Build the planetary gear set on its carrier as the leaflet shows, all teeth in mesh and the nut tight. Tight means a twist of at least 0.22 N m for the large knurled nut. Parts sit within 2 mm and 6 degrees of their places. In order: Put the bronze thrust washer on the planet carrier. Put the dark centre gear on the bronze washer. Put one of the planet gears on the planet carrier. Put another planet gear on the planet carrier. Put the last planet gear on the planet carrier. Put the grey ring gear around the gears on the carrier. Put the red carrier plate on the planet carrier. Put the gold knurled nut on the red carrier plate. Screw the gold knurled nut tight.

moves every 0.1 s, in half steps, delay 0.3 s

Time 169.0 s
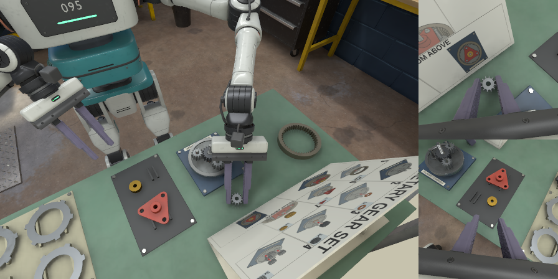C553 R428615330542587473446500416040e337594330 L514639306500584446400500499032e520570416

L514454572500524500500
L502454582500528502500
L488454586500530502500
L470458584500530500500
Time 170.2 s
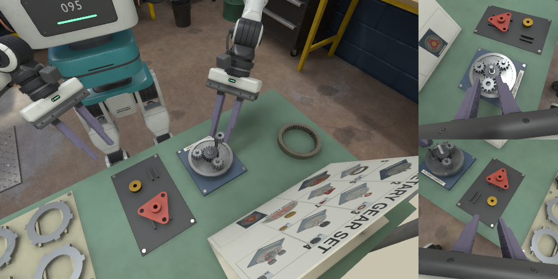C553 R428615330542587473446500416040e337594330 L502621344476584451411500545032e529565451

hold
L500504498
L498508498
L498512498
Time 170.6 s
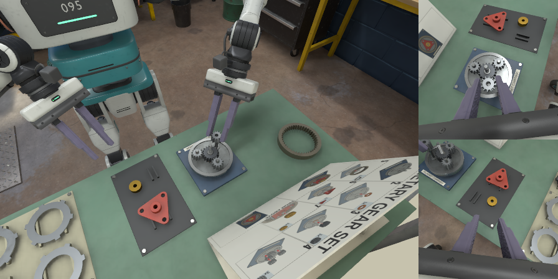C553 R428615330542587473446500416040e337594330 L500622345475584452412500547032e529565452

L500512500
L500514500
L500516500
L500516500
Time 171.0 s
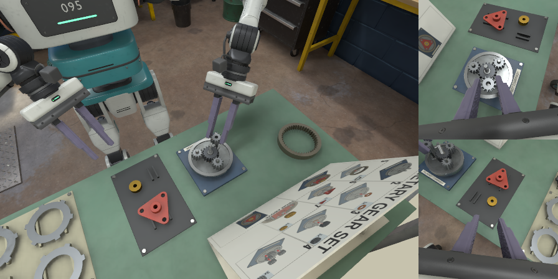C553 R428615330542587473446500416040e337594330 L500624345475584452412500547032e529566452

L500518500e500498496
L500520500
L500518500
hold
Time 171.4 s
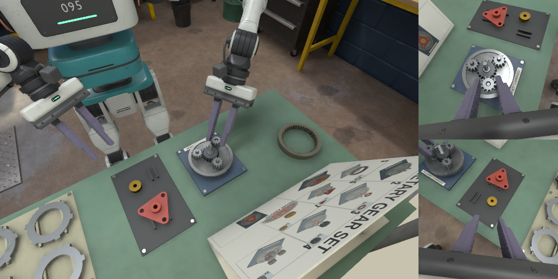C553 R428615330542587473446500416040e337594330 L500628345475584452412500547032e529567452

L500502500
L500502500
hold
L500502500500500500510
L500502500500500500508
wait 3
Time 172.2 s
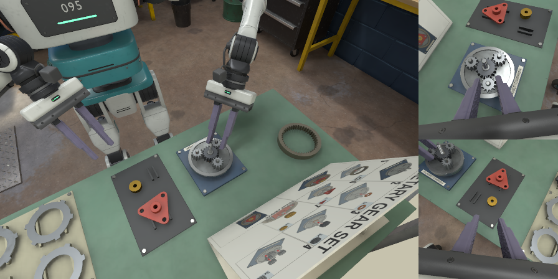C553 R428615330542586473446500416040e337594330 L500631345475584452412500547032e529567451

hold
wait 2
L500472500
L504446500500498500500
L524454498500488500500
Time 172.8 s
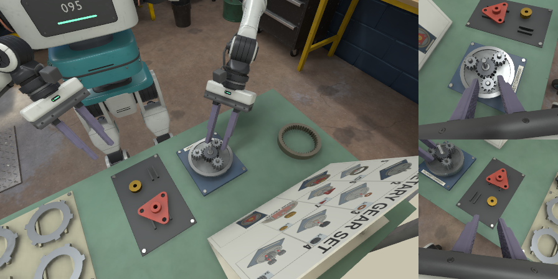C553 R428615330542587473446500416040e337594330 L500631345475584452412500547040e529567451

L546478496498478500500
L554492494496470500500
L552498494496466500500
L550502496498464498500
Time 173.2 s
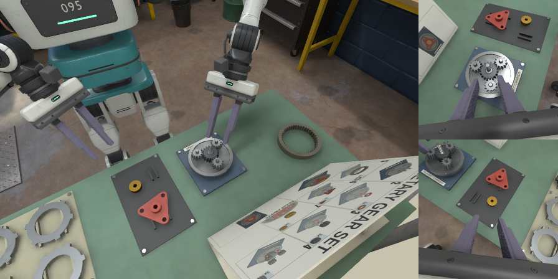C553 R428615330542586473446500416040e337594330 L502623345477584451410500543040e529565452

L550504496498464498500
L550506496496464498500
L550506496496464498500
L548506496496464500500
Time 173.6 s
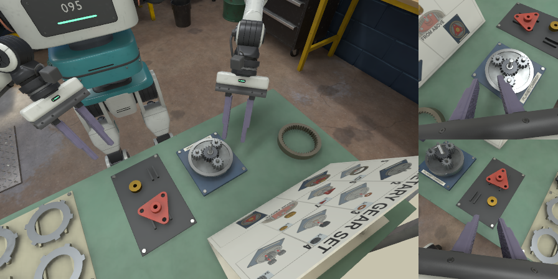C553 R428615330542586473446500416040e337594330 L514623344490583445402501519040e529565456

L548506498496464500500
L550506498498464498500
L550508498498464498500e502494490
L548508500496464498500
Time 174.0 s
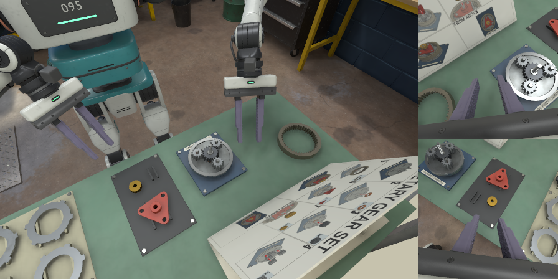C553 R428615330542587473446500416040e337594330 L525624343506581442400502492040e529565457

L548506500496464498500
L548508500496464500500
L550510500496464500500
L548510502498464498500
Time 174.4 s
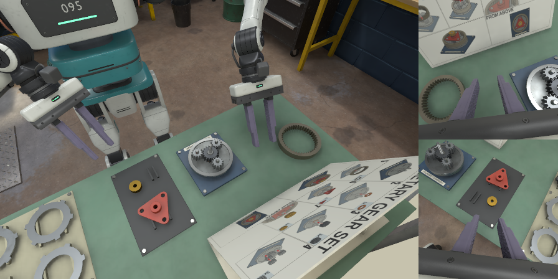C553 R428615330542587473446500416040e337594330 L535625342521580444405502468040e529565455

L548510502498464498500
L546512502496464498500
L544514502496466498500
L542518502498470498500
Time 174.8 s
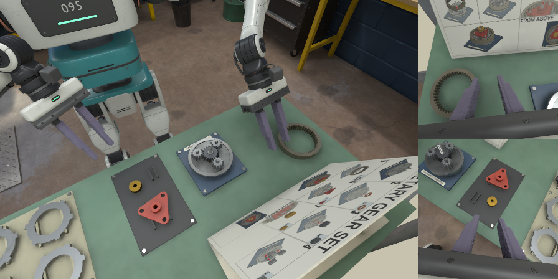C553 R428615330542587473446500416040e337594330 L547627343538578451420501440040e529566450

L536520500500478500500
L520514500500488500500
hold
hold
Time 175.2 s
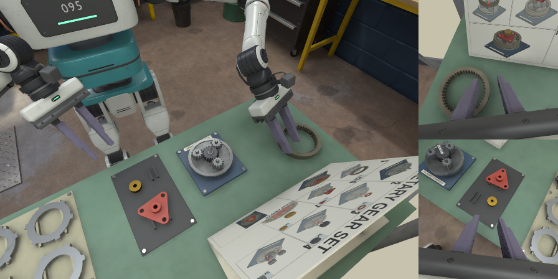C553 R428615330542586473446500416040e337594330 L557631343550577460438500422040e529568444

L500500500
L502504500500500500491
L500520500
L498536498
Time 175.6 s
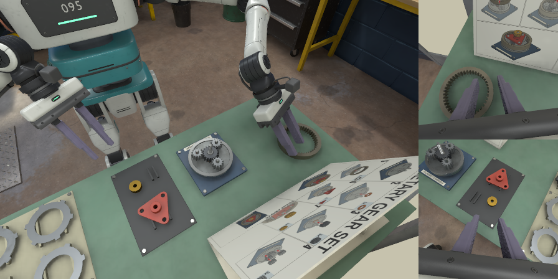C553 R428615330542586473446500416040e337594330 L559632343552577463442500418040e529569442

L498538500
L500530500
L500518500
hold
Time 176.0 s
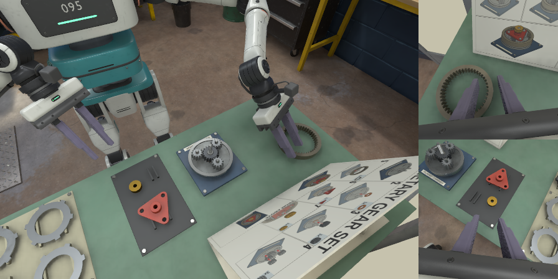C553 R428615330542586473446500416040e337594330 L559635343552577463442500418040e528571441

hold
hold
hold
L500502500500500500469
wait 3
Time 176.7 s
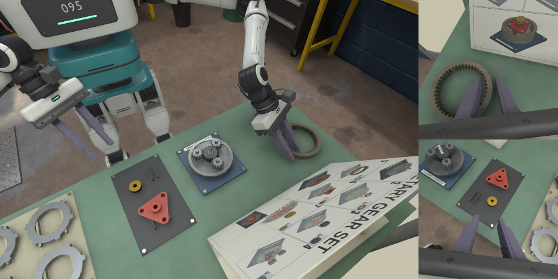C553 R428615330542586473446500416040e337594330 L559641343552577463442500418031e528572441

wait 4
L502498500
L502494500
L502486500
L502478500
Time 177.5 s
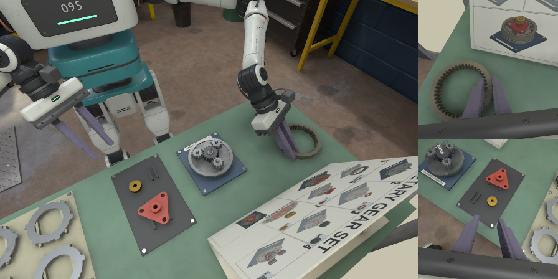C553 R428615330542586473446500416040e337594330 L559641343553577463442500418016e528572441

L500472498
L498472498e502482500
L498478500e500490496
L500486502502500496500e500494498
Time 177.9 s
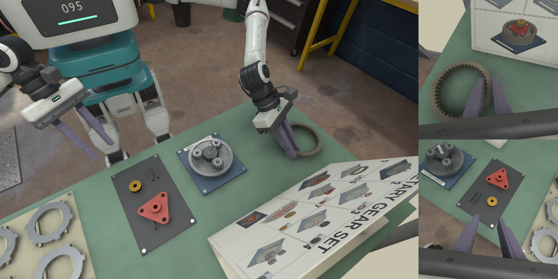C553 R428615330542587473446500416040e337594330 L560639343551577463442499418016e528572442

Le500498498
hold
hold
hold
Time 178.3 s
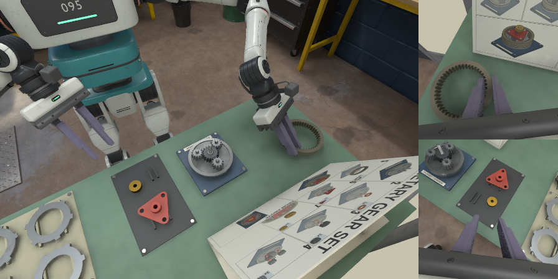C553 R428615330542587473446500416040e337594330 L559636343552577463442499418016e528569442

hold
hold
L498494500
hold
L498494500502500496500
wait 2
L498490502
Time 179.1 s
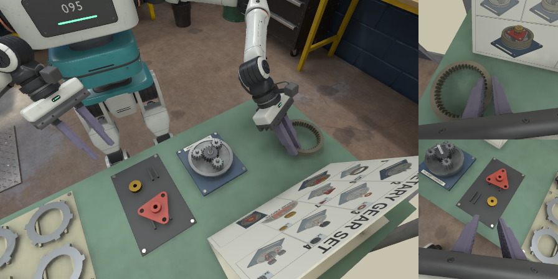C553 R428615330542587473446500416040e337594330 L559636343552577463442499418016e528570442

L494482500
L488476498502500498500
L482474496
L474472494
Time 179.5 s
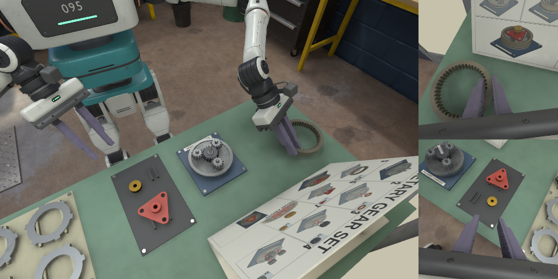C553 R428615330542587473446500416040e337594330 L559635343553576463442500418016e528570442

L464470492
L456470490502498498500
L450470488
L444468486
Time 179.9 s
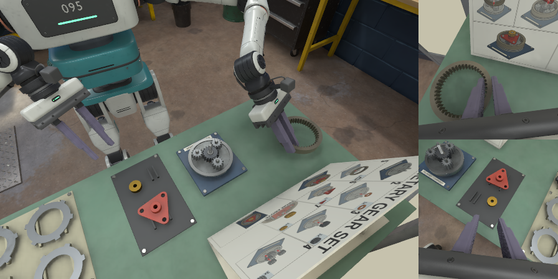C553 R428615330542587473446500416040e337594330 L555630342553577463442500418016e528569441

L436468484e494486468
L428468480502498498500e492486462
L422468480e488486452
L414470478502498498500
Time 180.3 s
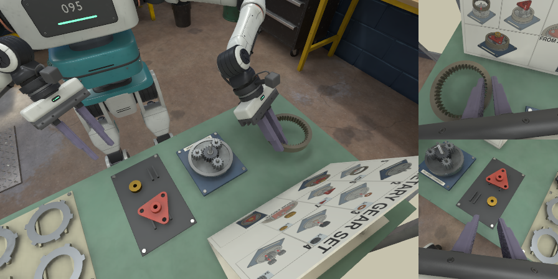C553 R428615330542587473446500416040e337594330 L545624339553577464443500418016e528567436

L408474476
L410476476500498498500
L414482478
L420488480
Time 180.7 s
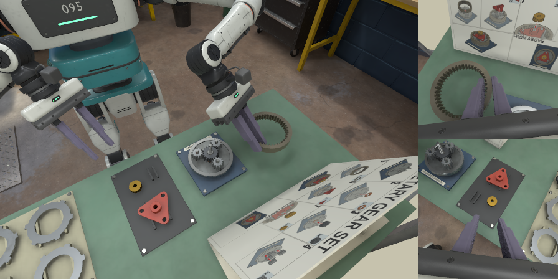C553 R428615330542587473446500416040e337594330 L530619335554577465445500417016e525565425

L426494482502500498500
L434500484e470496454
L440506484502498498500e470498458
L452514488e472506464
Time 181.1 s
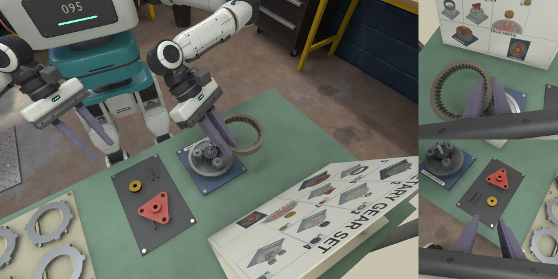C553 R428615330542587473446500416040e337594330 L508615329554576465446500416016e518564412

L460520490e478514474
L472522494e486514484
L482522498e490512490
L490522500e494510494
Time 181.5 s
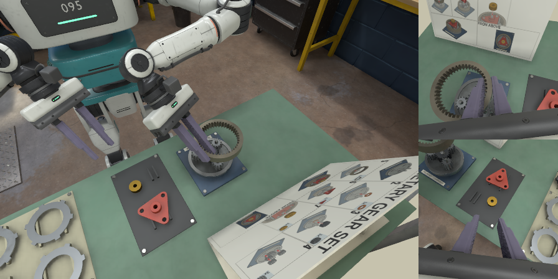C553 R428615330542587473446500416040e337594330 L495617326555576466447500415016e511565402

L496514500e498504498
L498506502
hold
hold
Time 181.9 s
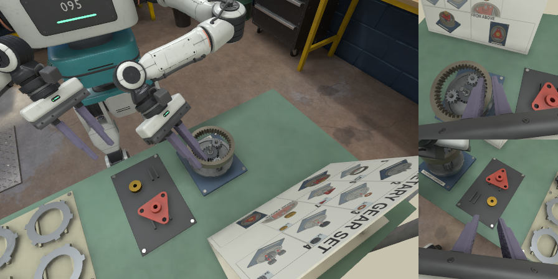C553 R428615330542587473446500416040e336594330 L491623324555576466447500415016e508568399

hold
L498506502
L496516502502498498500
L498518502
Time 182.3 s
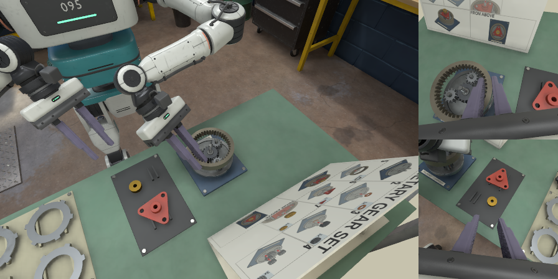C553 R428615330542587473446500416040e336594330 L491624325555576466447500415016e508569399

L498512500
L500512502
L498514502
L500514502
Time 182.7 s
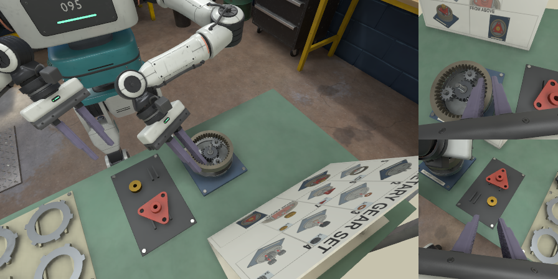C553 R428615330542587473446500416040e336594330 L490628324555576467448501415016e508571399

L500512502
L500506502
L498500502
hold
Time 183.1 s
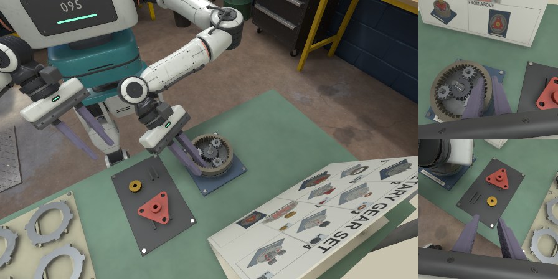C553 R428615330542587473446500416040e336594330 L490632325555576467448501415016e507572399

hold
L500496500
hold
hold
hold
L498496500
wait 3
L500500502500500500510
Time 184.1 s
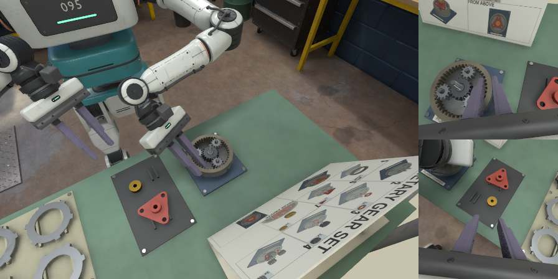C553 R428615330542587473446500416040e336594330 L490632324555576467448501415016e507573398

L500500502500500500507
R500500500
hold
hold
hold
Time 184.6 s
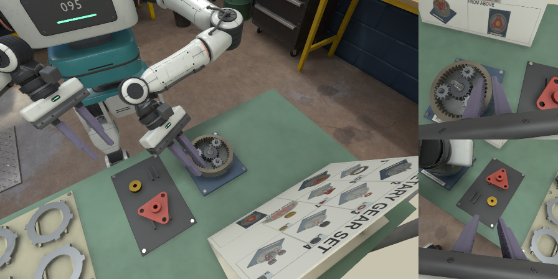C553 R428615330542587473446500416040e336594330 L490632324555576466448500415016e507573399

hold
L500500500
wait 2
L494480494502508502519
L486462488502516502500
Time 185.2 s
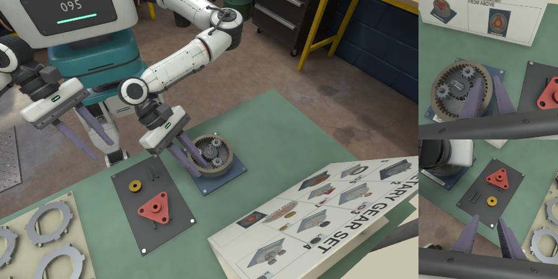C553 R428615330542587473446500416040e336594330 L490632325555576467448501415023e507573399

L476460478502524502500
L468470468504530504500
L462478462504534504500
L458486460504534504500
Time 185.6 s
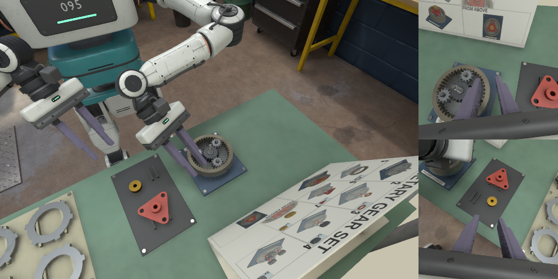C553 R428615330542587473446500416040e336594330 L488627323551577463441501419041e508571399

L456492460504534502500
L456498460504534504500
L456502460502534504500
L456506460502534504500
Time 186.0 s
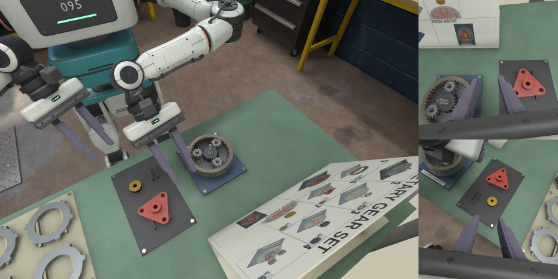C553 R428615330542587473446500416040e336594330 L479623314539580454422502437042e507567398

L456510462504532504500
L458514464504532504500
L462520468502528502500
L470524474502520502500
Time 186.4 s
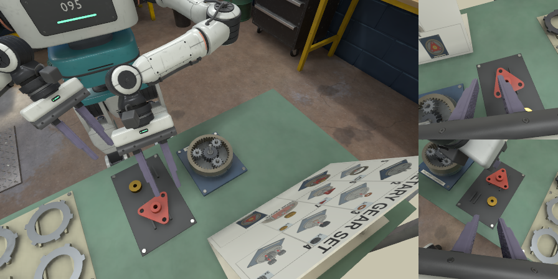C553 R428615330542587473446500416040e336594330 L470623305524582448409501459042e505567396

L484516486500510502500
L496504496
hold
L500500500500500500500
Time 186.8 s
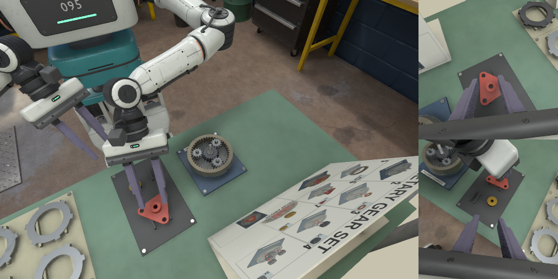C553 R428615330542587473446500416040e336594330 L462628299513584447403500477042e501569393

L500504500
L500520500
L500536500500502500500
L500538500
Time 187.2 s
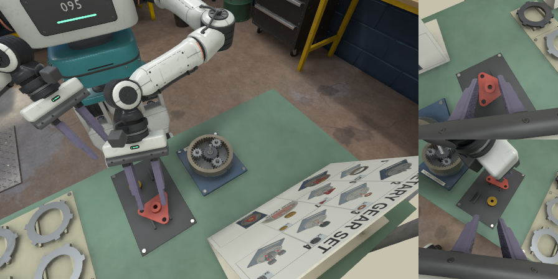C553 R428615330542586473446500416040e336594330 L462628299513584447403500477042e501570393

L500530500e498510500
L500518500e498500498
hold
hold
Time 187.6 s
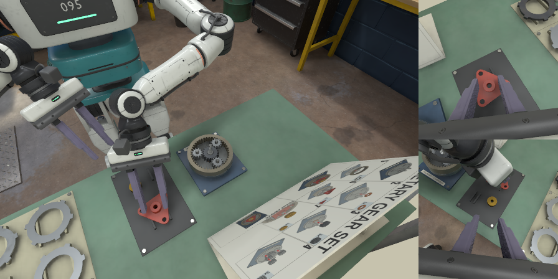C553 R428615330542587473446500416040e336594330 L462635299512584447402500478042e501573393

hold
L500498500500500500460
L500500500500500500460
L500500500500500500460
hold
L500500500500500500490
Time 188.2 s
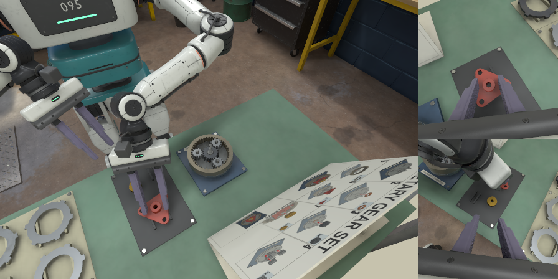C553 R428615330542587473446500416040e336594330 L462636299512584447402500478042e501573393

L500500500500500500490
L500500500500500500490
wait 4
L512482512
L526462526500502500500
L538448540500504500500
L544446550500506500500
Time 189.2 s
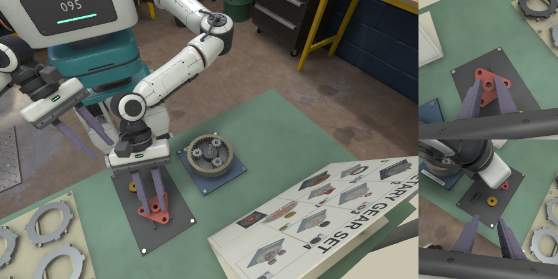C553 R428615330542587473446500416040e336594330 L462636299512584447402500478028e501573393

L552448556500506500500
L554450558502506500500
L556454560502508500500
L558456562500508500500
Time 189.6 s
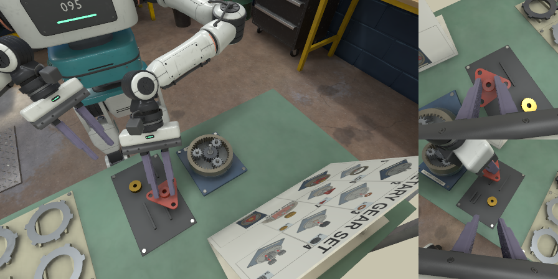C553 R428615330542586473446500416040e336594330 L469627307511583446402500481028e510568401

L560462564500506500500
L558468562502506500500
L554480558502506500500
L550496552500506500500e522496576
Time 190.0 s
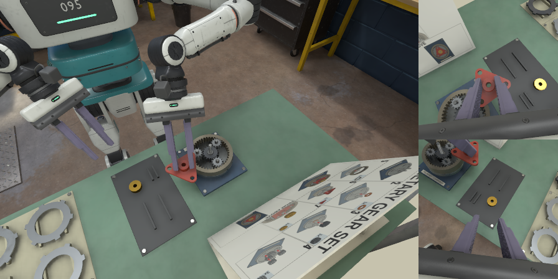C553 R428615330542586473446500416040e336594330 L480618319508584446401500485028e521564418

L536514538e512498554
L518526520500502500500
L506520508
hold
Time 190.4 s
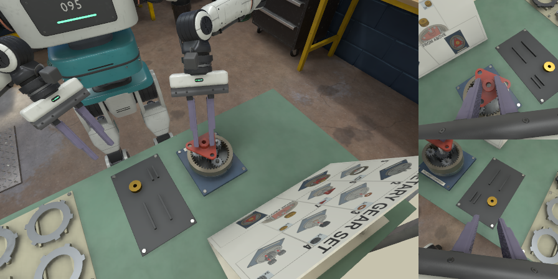C553 R428615330542586473446500416040e336594330 L494612333505584445400500491028e528563435

hold
hold
L500502500
L500504500
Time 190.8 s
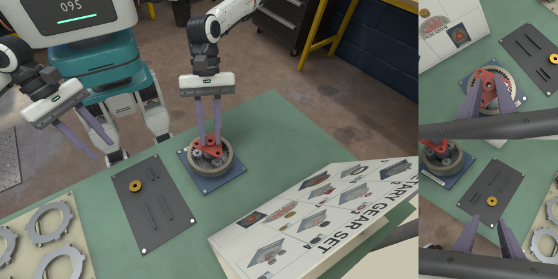C553 R428615330542587473446500416040e336594330 L497616336505584445400500492028e528564439

L500508500
L500512500
L498518500
L498522500
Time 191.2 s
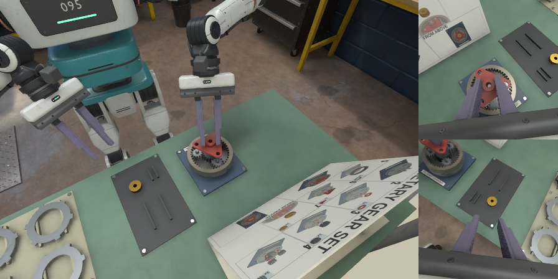C553 R428615330542587473446500416040e336594330 L497617336505584445400500492028e528564439

L500520500
L500516500
L500514500
L500512500
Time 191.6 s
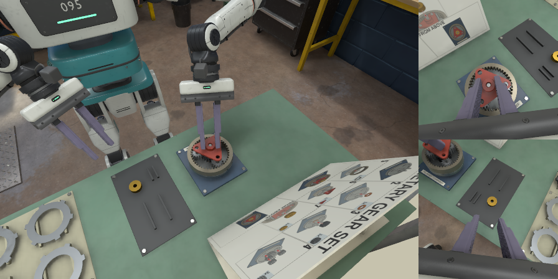C553 R428615330542587473446500416040e336594330 L496621336505584445400500492028e528565439

L500510500
L500510502
hold
hold
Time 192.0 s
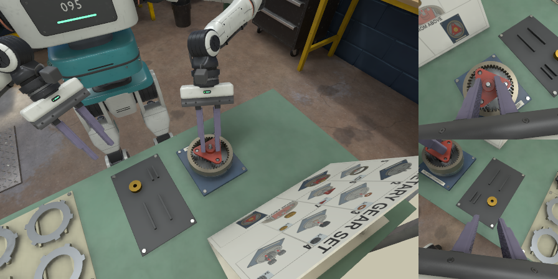C553 R428615330542587473446500416040e336594330 L497624336505584445400500492028e528567439

hold
L500500500500500500510
L500500500500500500507
hold
hold
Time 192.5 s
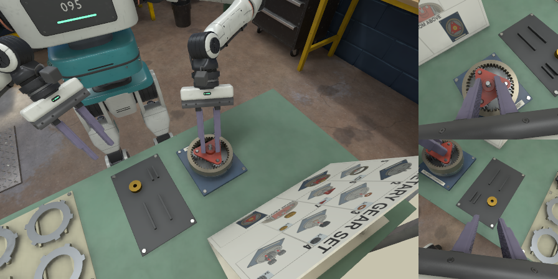C553 R428615330542587473446500416040e336594330 L496626336505584445400500492028e528567440

hold
hold
hold
hold
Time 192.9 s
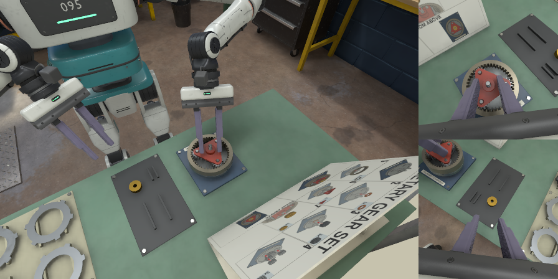C553 R428615330542587473446500416040e336594330 L496626336505584445400500492035e528567439

hold
hold
L500502500
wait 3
L488492478504498502514
L474486458510492504500
L458488444516486506500
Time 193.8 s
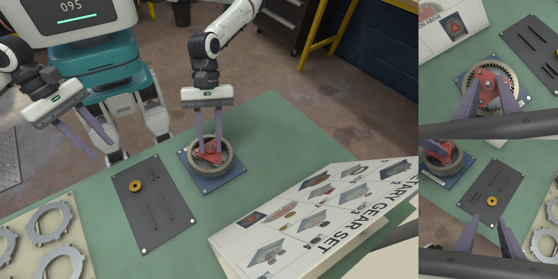C553 R428615330542587473446500416040e336594330 L496626336505584445400500492035e528567439

L444492440522482506500
L434498442524480508500e442484378
L426500448524480508500e432482386
L418504460526480508500
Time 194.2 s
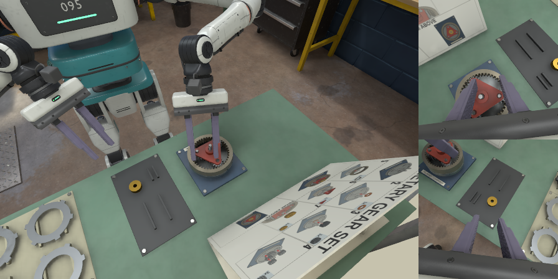C553 R428615330542587473446500416040e337594330 L493624330505587450401499487049e525566426

L414508470526480508500
L410512478524480508500
L408514488522480506500
L410518500522480506500
